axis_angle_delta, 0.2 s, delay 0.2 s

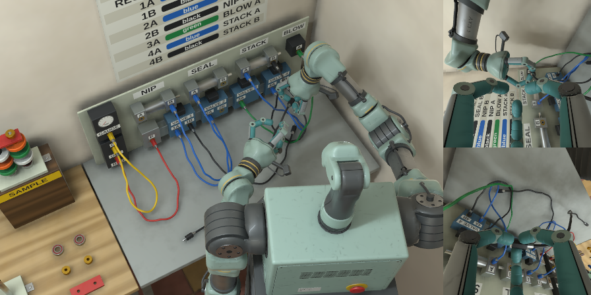R 562 -4 252, 8 24 -97, -61 78 14, 14, tips 0 -15 130, 12 4 131, -15 7 131. L 451 50 309, 83 -56 -1, -26 -36 -90, 29, tips 0 22 132, 20 -12 133, -20 -11 133. Base. Camera -473 249 1761, 51 -2 -86, -5 -100 -1

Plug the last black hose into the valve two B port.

right position: 0.1 0.0 -0.1; rotation: 0.20 0.97 -0.16 0.1; gripper: 0.0; thumb: 0.0 0.1 -0.1; index: -1.1 0.3 -0.5; middle: 1.2 -0.6 -0.8
left position: 1.2 -0.5 -1.1; rotation: -0.59 0.76 0.29 3.5; gripper: 3.0; thumb: 0.0 0.0 0.1; index: 0.0 0.0 0.0; middle: 0.0 0.0 0.0
base: 0.0 0.0 0.0
